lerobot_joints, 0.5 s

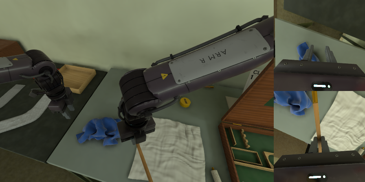R joints 122 10 -113 120 -60 19 -1, 337 4 154, 0 0 -100, 33 -94 0, 11. L joints 115 53 -129 97 -70 12 41, 494 324 102, 0 0 -100, 100 0 0, 36. Torso joints 759. Base. Head 0 46. Camera 137 2 621, 69 0 -72, 0 -100 0
{"right_j1.pos": 122.4, "right_j2.pos": 10.3, "right_j3.pos": -112.8, "right_j4.pos": 120.5, "right_j5.pos": -60.0, "right_j6.pos": 19.4, "right_j7.pos": -0.6, "right_grip.pos": 10, "left_j1.pos": 114.6, "left_j2.pos": 53.2, "left_j3.pos": -128.8, "left_j4.pos": 96.9, "left_j5.pos": -69.5, "left_j6.pos": 12.1, "left_j7.pos": 40.9, "left_grip.pos": 33, "t1.pos": 759.2, "forward.pos": 0.0, "left.pos": 0.0, "turn_left.pos": 0.0, "pan.pos": 0.1, "tilt.pos": 45.7}

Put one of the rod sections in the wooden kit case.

{"right_j1.pos": 125.1, "right_j2.pos": 11.4, "right_j3.pos": -109.9, "right_j4.pos": 124.8, "right_j5.pos": -60.3, "right_j6.pos": 21.4, "right_j7.pos": -5.4, "right_grip.pos": 7, "left_j1.pos": 114.6, "left_j2.pos": 53.1, "left_j3.pos": -128.8, "left_j4.pos": 96.8, "left_j5.pos": -69.5, "left_j6.pos": 12.1, "left_j7.pos": 40.8, "left_grip.pos": 33, "t1.pos": 759.1, "forward.pos": 0.0, "left.pos": 0.0, "turn_left.pos": 0.0, "pan.pos": -0.1, "tilt.pos": 45.7}
